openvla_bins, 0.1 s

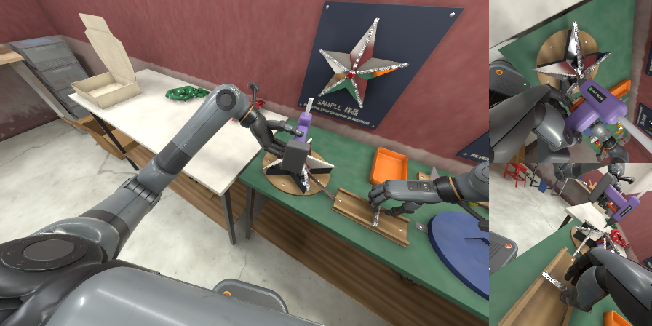R 427 142 503, -1 67 74, -86 -38 33, 19, tips 17 29 124, 25 65 125, 6 65 125, -14 65 121. L 149 -66 474, 92 27 -27, -6 -61 -79, 38, tips 17 -22 124, 27 -86 125, 6 -67 126, -14 -67 121. Base. Camera 1339, 0 -66 -75

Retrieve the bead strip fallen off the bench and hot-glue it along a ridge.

129 129 129 128 128 128 52 128 128 128 128 128 128 128 128 128 128 128 128 128 128 128 128 128 128 60 128 128 128 128 128 128 128 128 128 128 128 128 128 128 128
